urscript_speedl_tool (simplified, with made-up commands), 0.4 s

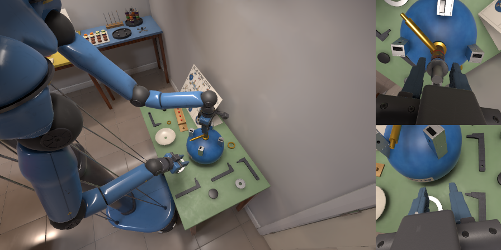R -57 862 401, 54 70 46, 61 5 -79, 36. L 70 775 550, -1 100 0, 46 0 89, 43. Base. Camera 1046, -3 80 59, 100 4 0

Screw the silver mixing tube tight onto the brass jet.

right: speedl(in_tool([0.000, 0.000, 0.000, 0.00, 0.00, 0.00]), a=5)
right: rq_move(157)
left: speedl(in_tool([0.002, 0.000, -0.001, 0.00, 0.00, -0.05]), a=5)
left: rq_move(190)
set_base([0.000, 0.000, 0.000])
